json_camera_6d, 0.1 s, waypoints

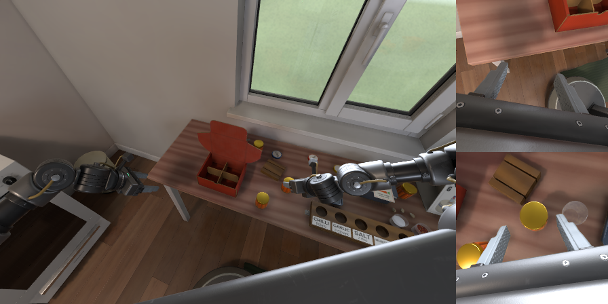R 288 133 745, -8 10 99, 99 -12 10, 74. L -314 120 690, 40 21 89, 72 53 -45, 74. Base. Camera 763, 0 -64 -77
{"right": {"position": [0.288, 0.133, 0.745], "rotation": [-0.129, -0.988, 0.085, 0.988, -0.121, 0.096], "gripper": 0.074}, "left": {"position": [-0.314, 0.120, 0.690], "rotation": [0.567, -0.821, -0.065, 0.718, 0.531, -0.450], "gripper": 0.074}, "base": [0.000, 0.000, 0.000]}

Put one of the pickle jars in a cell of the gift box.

{"right": {"position": [0.287, 0.136, 0.770], "rotation": [-0.122, -0.988, 0.093, 0.989, -0.113, 0.093], "gripper": 0.074}, "left": {"position": [-0.314, 0.120, 0.692], "rotation": [0.563, -0.825, -0.057, 0.724, 0.525, -0.448], "gripper": 0.074}, "base": [0.000, 0.000, -0.001]}
